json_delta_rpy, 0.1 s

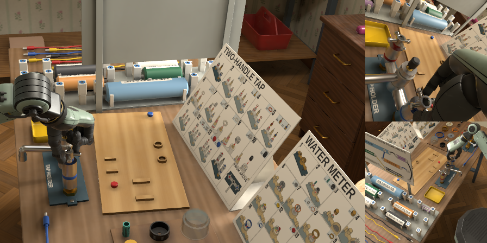R 474 66 134, 0 0 -100, 55 84 0, 17, tips 19 31 148, 20 81 150, 8 52 80, -13 50 72. Base. Camera 620 -978 929, 10 83 -55, 99 -6 9

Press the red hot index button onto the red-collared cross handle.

{"arm": {"position": {"x": -0.3, "y": 0.2, "z": 4.0}, "middle": {"middle_x": -1.0, "middle_y": 0.8, "middle_z": 1.9}, "ring": {"ring_x": 0.0, "ring_y": -0.8, "ring_z": 3.0}}}
